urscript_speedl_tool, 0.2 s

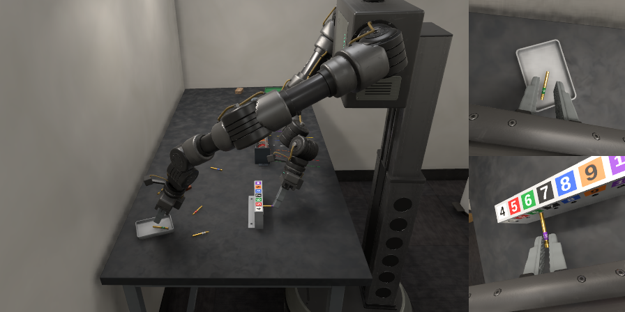R 110 783 1030, -45 83 -32, 4 37 93, 9. L -280 780 980, -48 87 9, 20 0 98, 24. Base. Camera 835, -2 50 87, 100 4 0

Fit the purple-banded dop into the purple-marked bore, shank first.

speedl(in_tool([-0.008, -0.004, -0.007, 0.00, 0.00, 0.00]), a=5) # right
rq_move(255) # right
speedl(in_tool([0.000, 0.003, 0.000, 0.00, 0.00, 0.00]), a=5) # left
rq_move(199) # left
set_base([0.000, 0.000, 0.00])
